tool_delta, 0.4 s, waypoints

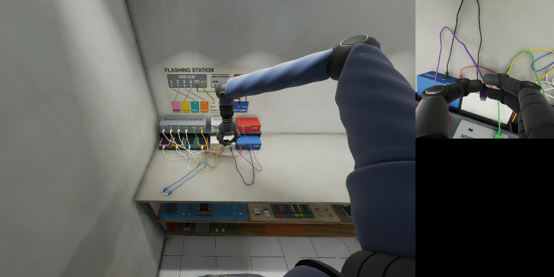R 136 608 670, 14 99 1, -98 14 -17, 2, tips 0 -15 159, 15 4 158, -15 14 160. Base. Camera 761, 0 65 76, 100 0 0

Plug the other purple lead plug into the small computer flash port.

R415479512501501513498t500510494i500497498m500491497 B500500500
